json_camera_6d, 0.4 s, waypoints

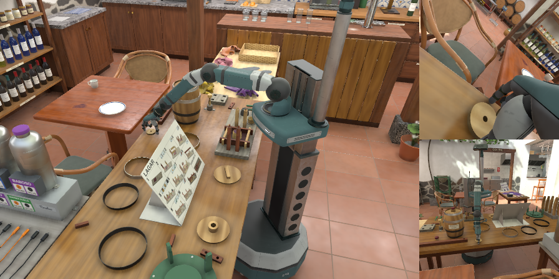R -360 -53 1880, 0 82 57, -92 -22 31, 52, tips 15 1 125, 15 93 125, 6 44 74. Base. Camera 1049, 0 -82 -57
{"arm": {"position": [-0.360, -0.053, 1.880], "rotation": [-0.384, 0.528, -0.758, -0.923, -0.222, 0.313], "gripper": 0.052, "thumb": [0.015, 0.001, 0.125], "index": [0.015, 0.093, 0.125], "middle": [0.006, 0.044, 0.074]}, "base": [0.000, 0.000, 0.000]}

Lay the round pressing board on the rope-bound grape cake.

{"arm": {"position": [-0.360, -0.053, 1.880], "rotation": [-0.384, 0.528, -0.757, -0.923, -0.222, 0.314], "gripper": 0.041, "thumb": [0.015, 0.008, 0.125], "index": [0.015, 0.082, 0.126], "middle": [0.006, 0.043, 0.074]}, "base": [0.000, 0.000, 0.000]}
